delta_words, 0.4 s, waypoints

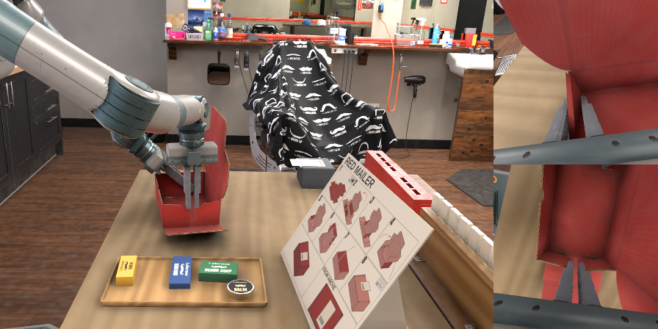R -130 518 1249, 1 100 0, 97 0 25, 9. L -161 557 1486, 71 68 17, 25 -1 -97, 22. Base. Camera 594, 1 31 95, 100 -3 0

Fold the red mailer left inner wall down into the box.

R down 9 tipaway 0 open 3 L left 1 up 4 away 4 tipaway 1 tipright 2 close 12 B500500500
